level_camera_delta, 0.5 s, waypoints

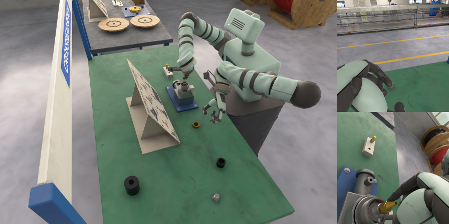R 100 692 922, 1 100 -1, 22 1 98, 13, tips 13 22 104, 13 57 106, 5 36 62. L 161 610 565, -60 74 -28, -43 0 90, 20, tips 14 -17 90, 14 -62 91, 5 -37 62. Base. Camera 849, 1 71 70, 100 -1 0

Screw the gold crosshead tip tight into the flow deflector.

R499500501500364502501t500500500i500500500m500500500 L500500501500500500501t500500500m500500500 B500500500
